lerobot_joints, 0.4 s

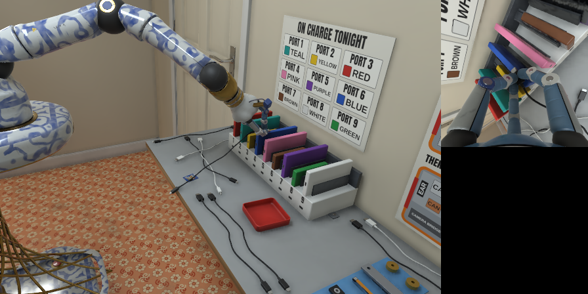R joints 5 66 -43 68 -82 -43 -86, 761 -264 938, 71 0 -71, -71 0 -71, 6, tips 0 -2 144, 15 6 145, -14 6 145. Torso joints 577. Base. Camera 208 -1033 1367, 41 78 -47, 89 -45 4
{"j1.pos": 4.8, "j2.pos": 66.3, "j3.pos": -42.6, "j4.pos": 68.5, "j5.pos": -81.6, "j6.pos": -42.9, "j7.pos": -85.7, "grip.pos": 4, "thumb_x.pos": 0.0, "thumb_y.pos": -2.1, "thumb_z.pos": 143.8, "index_x.pos": 14.6, "index_y.pos": 6.4, "index_z.pos": 145.0, "middle_x.pos": -13.8, "middle_y.pos": 6.3, "middle_z.pos": 145.3, "t1.pos": 576.8, "forward.pos": 0.0, "left.pos": 0.0, "turn_left.pos": 0.0}

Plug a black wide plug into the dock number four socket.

{"j1.pos": 5.0, "j2.pos": 66.7, "j3.pos": -42.2, "j4.pos": 68.4, "j5.pos": -80.9, "j6.pos": -42.5, "j7.pos": -86.4, "grip.pos": 0, "thumb_x.pos": 0.0, "thumb_y.pos": -2.1, "thumb_z.pos": 143.0, "index_x.pos": 7.7, "index_y.pos": 4.4, "index_z.pos": 142.3, "middle_x.pos": -6.8, "middle_y.pos": 3.3, "middle_z.pos": 142.3, "t1.pos": 576.8, "forward.pos": 0.0, "left.pos": 0.0, "turn_left.pos": 0.0}
